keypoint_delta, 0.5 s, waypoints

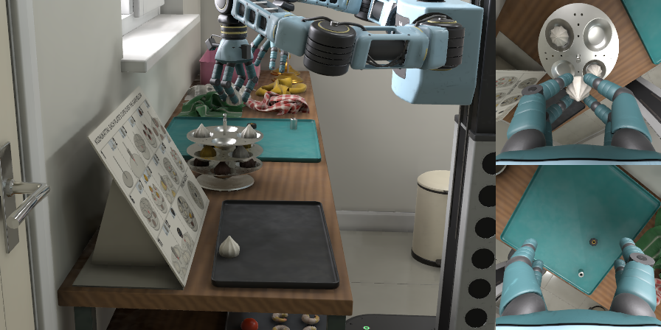R 53 343 2095, -29 94 -18, -53 0 85, 112, tips 18 -66 131, 19 66 131, -19 66 131, -19 -66 131. L -28 344 1632, 1 100 0, 72 0 69, 13, tips 19 14 130, 19 -15 131, -19 -15 131, -19 16 131. Base. Camera 564, 0 30 95, 100 -1 0

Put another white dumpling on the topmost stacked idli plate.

R500500500497500504502500497i500500501m500499500r500500500 L481547580491500492507500512t500496499i500506497m500506497r500493497 B500500500
